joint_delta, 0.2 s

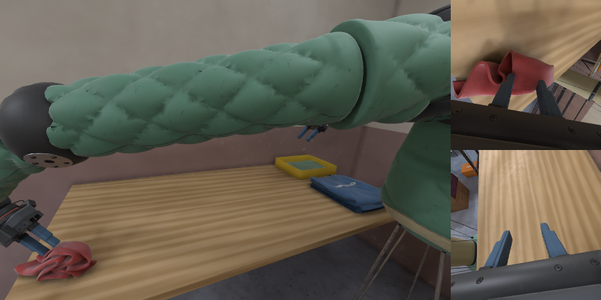R joints 82 60 -92 116 113 -49 -47, 680 -149 329, 0 70 -71, 100 0 0, 49. L joints 64 69 -106 39 141 -97 -64, 557 883 68, -25 -66 -71, -28 -65 71, 38. Torso joints 832. Base. Camera -72 637 531, 87 -40 -28, -40 -91 7

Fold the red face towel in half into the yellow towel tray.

L496492501482501493493500 B500500500
